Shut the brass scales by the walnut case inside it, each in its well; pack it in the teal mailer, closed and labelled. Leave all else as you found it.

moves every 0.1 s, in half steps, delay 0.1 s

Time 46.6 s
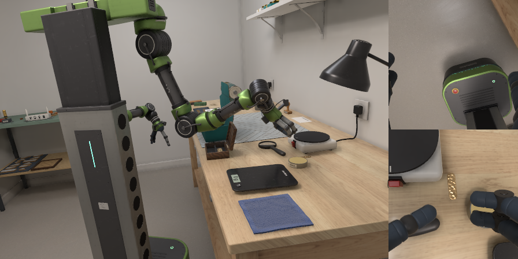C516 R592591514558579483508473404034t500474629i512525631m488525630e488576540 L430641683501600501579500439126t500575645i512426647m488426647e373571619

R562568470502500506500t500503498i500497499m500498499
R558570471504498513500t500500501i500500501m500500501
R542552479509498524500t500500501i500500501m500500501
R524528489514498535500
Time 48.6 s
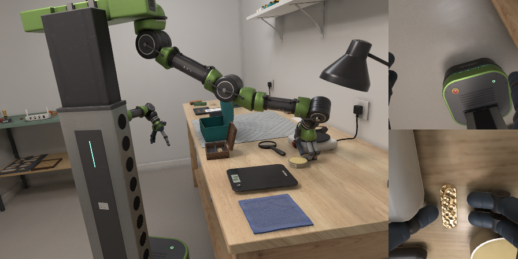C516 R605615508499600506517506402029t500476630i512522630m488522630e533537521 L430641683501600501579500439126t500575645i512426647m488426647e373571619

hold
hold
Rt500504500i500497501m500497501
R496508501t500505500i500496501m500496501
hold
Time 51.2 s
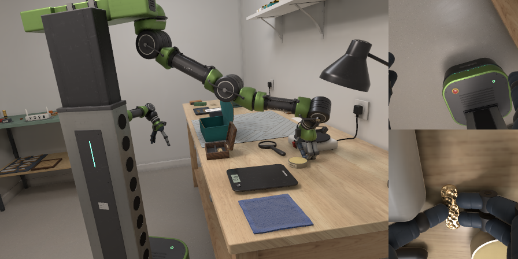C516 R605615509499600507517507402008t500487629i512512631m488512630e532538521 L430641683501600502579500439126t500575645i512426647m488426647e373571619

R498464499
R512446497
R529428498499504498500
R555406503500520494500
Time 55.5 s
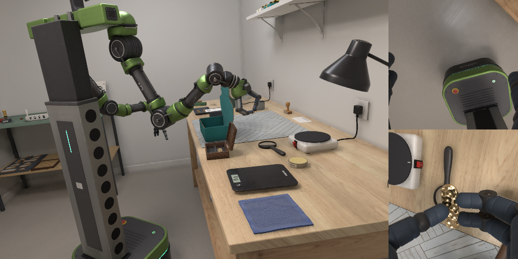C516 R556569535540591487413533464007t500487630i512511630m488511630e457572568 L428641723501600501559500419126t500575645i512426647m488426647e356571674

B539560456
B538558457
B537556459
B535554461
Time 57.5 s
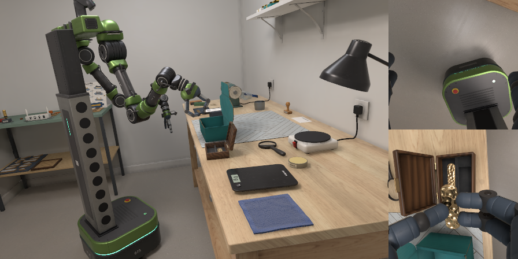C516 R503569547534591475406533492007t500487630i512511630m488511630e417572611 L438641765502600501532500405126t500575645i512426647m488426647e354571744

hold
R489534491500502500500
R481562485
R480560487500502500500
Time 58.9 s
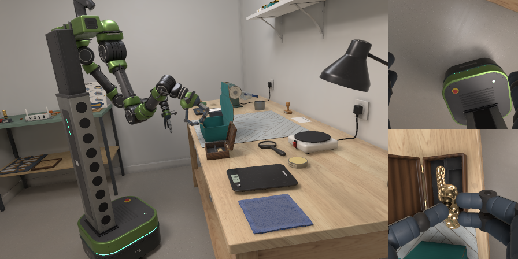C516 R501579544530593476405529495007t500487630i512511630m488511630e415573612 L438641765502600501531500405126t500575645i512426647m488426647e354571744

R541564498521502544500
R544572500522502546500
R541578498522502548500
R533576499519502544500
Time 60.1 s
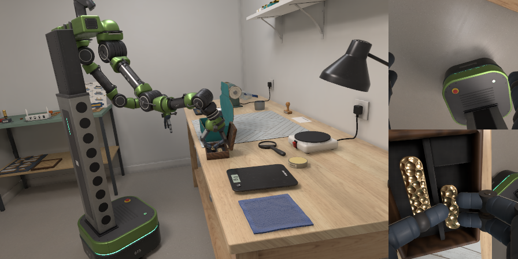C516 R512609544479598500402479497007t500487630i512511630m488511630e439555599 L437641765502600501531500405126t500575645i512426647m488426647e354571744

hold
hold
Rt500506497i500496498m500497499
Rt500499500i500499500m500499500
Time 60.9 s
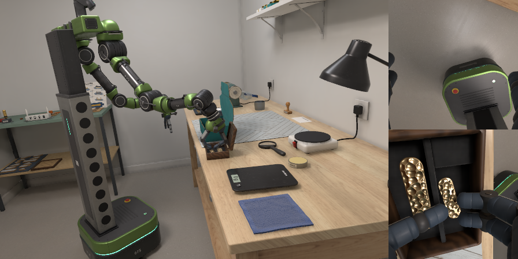C516 R512609544479598500402479497010t500486629i512513630m488513630e439555599 L438641765502600501531500405126t500575645i512426647m488426647e354571744

Rt500496501
Rt500496502i500503501m500503501
Rt500495502
Ri500502501
Rt500495502i500502501
hold
Rt500496502
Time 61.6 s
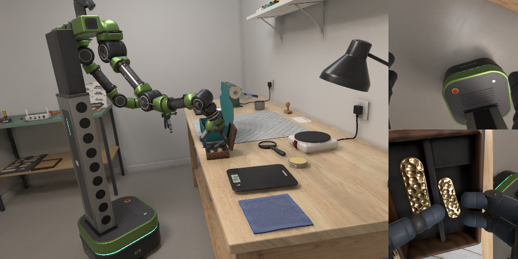C516 R512609544480598500402480497017t500482629i512517631m488516630e439555599 L438641765502600501531500405126t500575645i512426647m488426647e354571744

hold
R499496502
R501484502
R503466503t500496502
R501448504t500499501i500499500m500499500
R482436518499500496500t500502500
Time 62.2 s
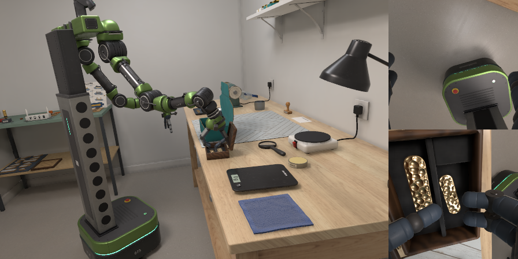C516 R512606545479598500402479497021t500479631i512517631m488517631e439555599 L438641765502600501531500405126t500575645i512426647m488426647e354571744

R449434538501500489500t500503499
R420426546502500479500t500503499
R411414538501500468500
R434402511501500460500
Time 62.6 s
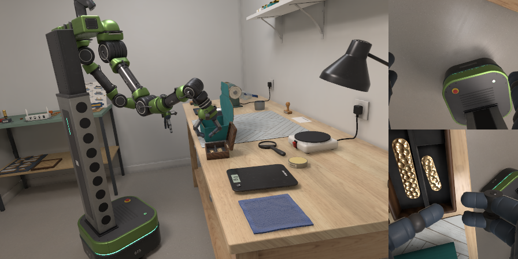C516 R504594550488599499401488497017t500482630i512516631m488516631e433561603 L438641765502600501531500405126t500575645i512426647m488426647e354571744

R473402472502500458500
R518414439502500458500
R553434418503500462500
R565456421503500468500
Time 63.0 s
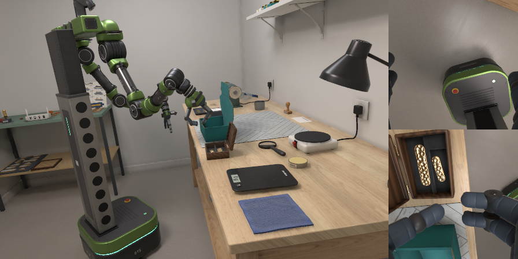C516 R503577543516599500401516497017t500482630i512516631m488516631e425564600 L437641765502600501531500405126t500575645i512426647m488426647e354571744

R559474437501500475500
R540486459499502484500
hold
hold
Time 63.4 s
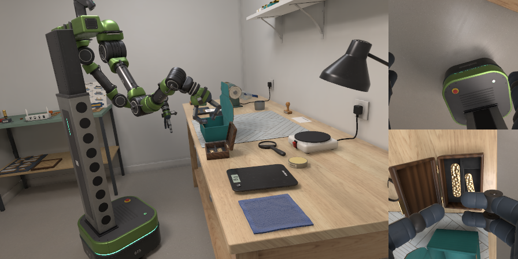C516 R512574535527596501404527498017t500482630i512516631m488516631e428559594 L438641765502600501531500405126t500575645i512426647m488426647e354571744

hold
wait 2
R498498499
R507500504t500492500i500508500m500508500
R525506516501500502500t500485500i500515500m500515500
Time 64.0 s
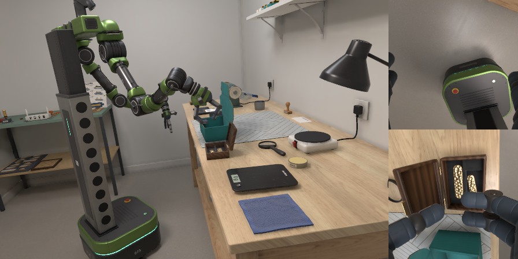C516 R512574534527596501404527498017t500482630i512517631m488516631e428559594 L438641765502600501531500405126t500575645i512426647m488426647e354571744

R548514530500500506500m500514500
R571520542499500511500
R581526541500500513500
R582528530499500511500
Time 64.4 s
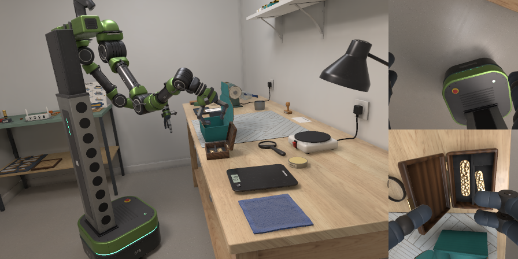C516 R520576538524597501403524498045t500468630i512530631m488530631e433557595 L437641765502600501531500405126t500575645i512426647m488426647e354571744

R571534515500500508500
R560538506499500504500
R538544501499500502500
R511550501
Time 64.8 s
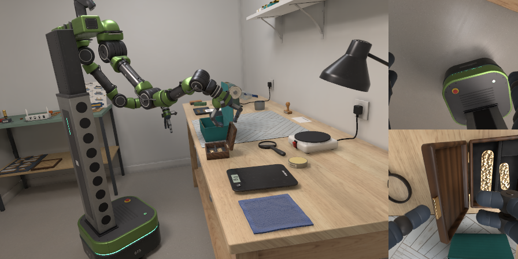C516 R533582542518598501402518498047t500467630i512531631m488531631e441551596 L438641765502600501531500405126t500575645i512426647m488426647e354571744

R482542501501500502500
R461520501500500506500
R452492499499500511500
R448480500500500513500
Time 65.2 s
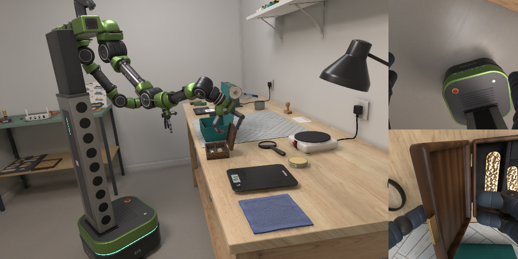C516 R533590542516599501401516498047t500467630i512531631m488531631e441552596 L438641765502600501531500405126t500575645i512426647m488426647e354571744

R446482499501500504500
R441492498500500487500
R439506499500500473500
R441516498501500462500
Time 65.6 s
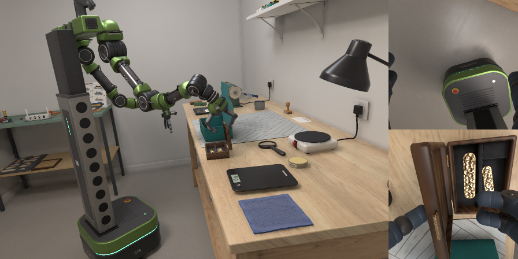C516 R524587542514599500401514498047t500467630i512531631m488531631e436556598 L438641765502600501531500405126t500575645i512426647m488426647e354571744

R448524499502500456500
R452530499501500452500
R456536500501500454500
R463540500502500456500
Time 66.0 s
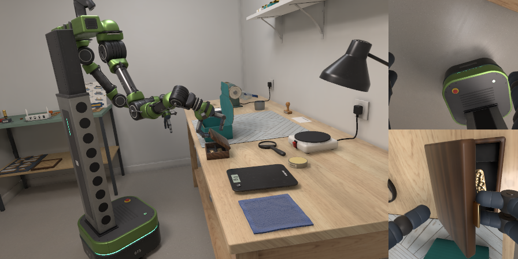C516 R515592542541591501409541498047t500467630i512531631m488531631e418569605 L437641765502600501531500405126t500575645i512426647m488426647e354571744

R466540499501500462500
R472540498501502468500
R479534498502502477500
R485528500502500485500
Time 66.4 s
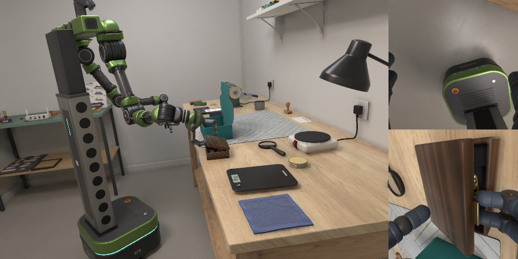C516 R510599542561580501420561498047t500467630i512531631m488532631e410574611 L438641765502600501531500405126t500575645i512426647m488426647e355571744

R490520501
R494516502
R496514501
R496514501
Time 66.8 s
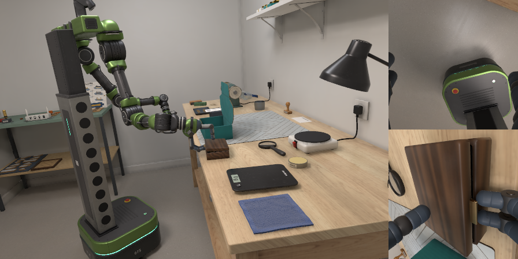C516 R509603542564577502423564499047t500467630i512531631m488532631e409574611 L438641765502600501531500405126t500575645i512426647m488426647e355571744

R492512500
R481510499
R475506499
R473502500
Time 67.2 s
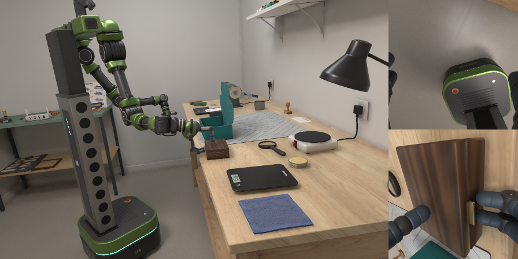C516 R507605542564577502423564499047t500467630i512531631m488532631e408575612 L438641765502600501531500405126t500575645i512426647m488426647e355571744

R479500500
hold
hold
hold
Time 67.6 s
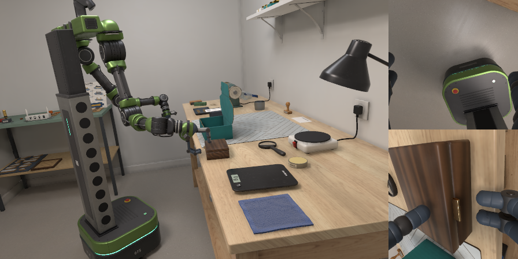C516 R504606542564577502423564499047t500467630i512531631m488532631e407575613 L438641765502600501531500405126t500575645i512426647m488426647e355571744

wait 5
R494480500
R491458498498500501500
R493422498491502511500
R499394498484506525500
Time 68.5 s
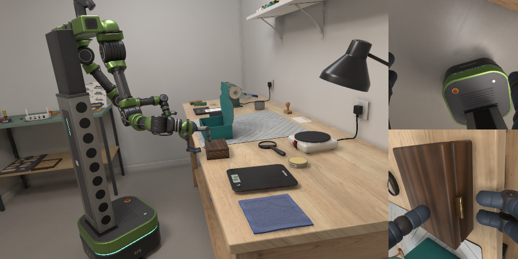C516 R504603542564577502423564499047t500467630i512531631m488532631e407575613 L438641765502600501531500405126t500575645i512426647m488426647e355571744

R516376497475510543500
R526382497468512553500
R526416497468512549500
R516454497476510538500
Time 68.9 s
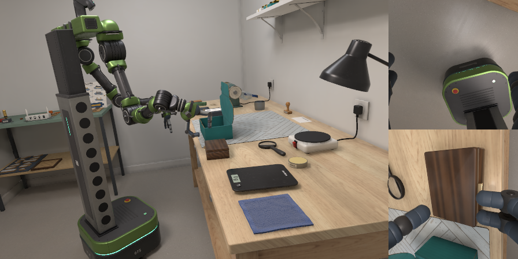C516 R506585541546588488411546495047t500467630i512531631m488532631e413573610 L437641765502600501531500405126t500575645i512426647m488426647e355571744

R504484499486506523500
hold
hold
hold
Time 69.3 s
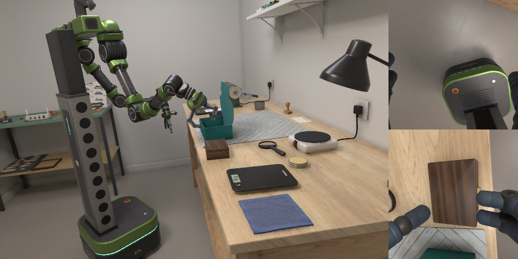C516 R507579540529593476404528495047t500467630i512531631m488532631e420570608 L438641765502600501531500405126t500575645i512426647m488426647e354571744

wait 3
R498500501
hold
R498500501
hold
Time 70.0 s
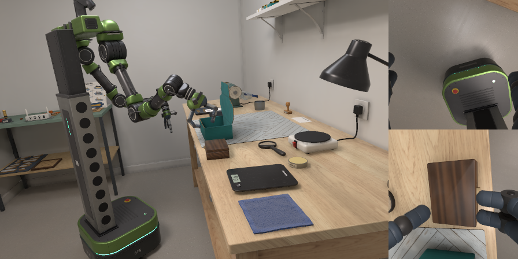C516 R508580540529593476404528495047t500467630i512531631m488532631e420570608 L438641765502600501531500405126t500575645i512426647m488426647e354571744

hold
Rt500498502i500502502m500502502
Rt500489510i500511510m500511510
Rt500474515i500526515m500526515
Rt500465513i500531513m500531513
Rt500472506i500525506m500525506
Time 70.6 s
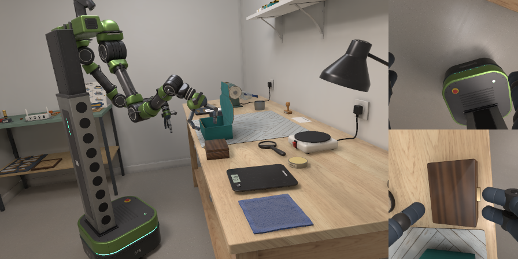C516 R508580540529593476404528495073t500455640i512544641m488545641e420570608 L438641765502600501531500405126t500575645i512426647m488426647e354571744

hold
Rt500493499i500509499m500509499
Rt500497499
hold
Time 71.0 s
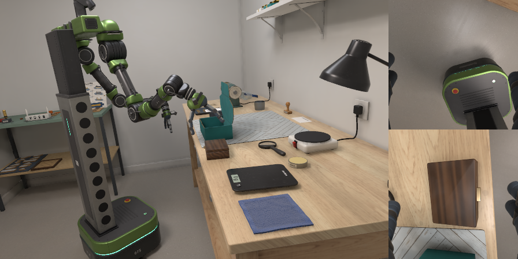C516 R508580540529593476404528495126t500426646i512571647m488571647e420570608 L438641765502600501531500405126t500575645i512426647m488426647e354571744

R501504496504500505500t500505500i500495500m500494500
R509514489510500512500m500494500
R526538476519500524500t500505500i500495500m500495500
R543568462528500533500t500502501m500498501
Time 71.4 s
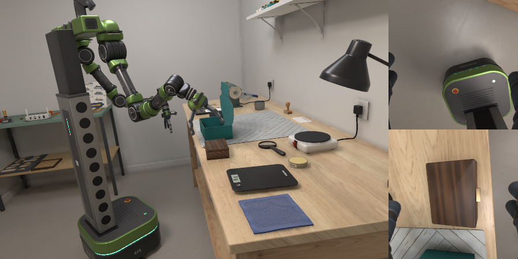C516 R508581540526594478404526495122t500429646i512569647m488568647e421569607 L438641765502600501531500405126t500575645i512426647m488426647e354571744

R549586461531500537500t500510503i500493502m500492502
R537588469529500535500t500503501i500498501m500497501
R520578482520500525500t500508501i500494501m500494501
R504568493t500512501i500490501m500491501
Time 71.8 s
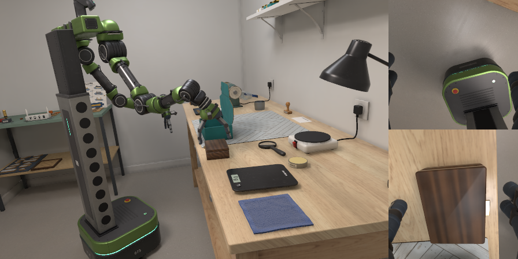C516 R516595534506600495400506498110t500436648i512564648m488563648e434556596 L438641765502600501531500405126t500575645i512426647m488426647e354571744

R498554501503500503500m500491501
R496540501t500492497i500506498m500507498
R496528501t500487497i500510498m500510498
Rt500487497m500510498
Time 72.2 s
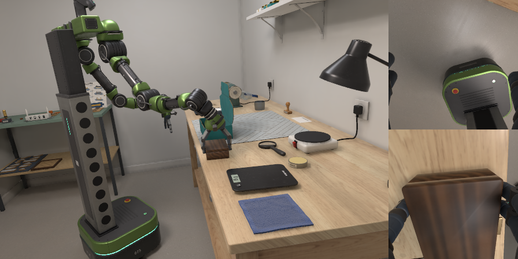C516 R516606533500600500400500498105t500439647i512561648m488561648e437552593 L437641765502600501531500405126t500575645i512426647m488426647e354571744

Rt500496499i500504499m500504499
Ri500501500
Rt500502500m500499500
hold
hold
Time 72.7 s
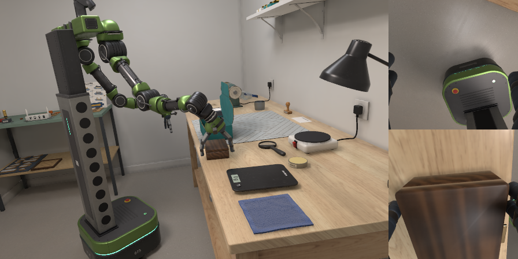C516 R516607533500600500400500498117t500432645i512567647m488567647e437553593 L438641765502600501531500405126t500575645i512426647m488426647e354571744

hold
R498496499
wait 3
Rt500505500i500496500m500496500
Rt500513500i500488500m500488500
Rt500513500i500488500m500488500
